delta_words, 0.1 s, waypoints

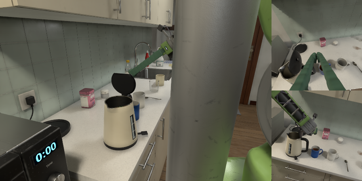R -12 185 798, -74 60 30, 37 -2 93, 0. Camera 469, -1 33 94, 100 2 0

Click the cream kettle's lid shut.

R left 5 near 10 tipaway 0 open 1
